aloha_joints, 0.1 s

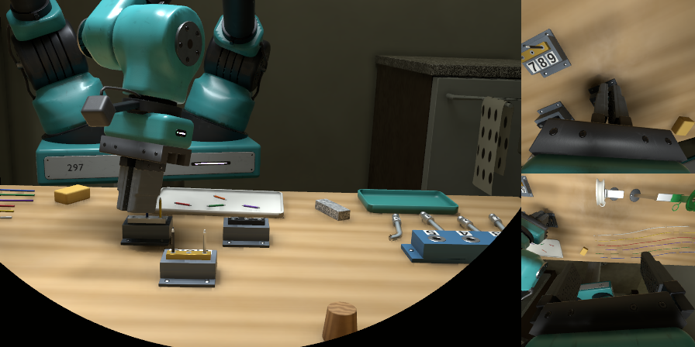R joints -8 27 82 -21 75 14, 643 -309 1145, 0 0 -100, 0 -100 0, 94. L joints -26 58 85 -23 34 -4, 705 -70 872, 17 -18 -97, -73 -68 0, 6. Camera 1346 -107 1067, -93 27 -24, 27 96 3
[-0.455, 1.009, 1.492, -0.407, 0.594, -0.063, 0.06, -0.135, 0.470, 1.436, -0.360, 1.302, 0.243, 1.00]

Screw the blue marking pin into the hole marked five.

[-0.459, 1.001, 1.543, -0.580, 0.566, 0.393, 0.08, -0.135, 0.470, 1.436, -0.360, 1.302, 0.243, 1.00]
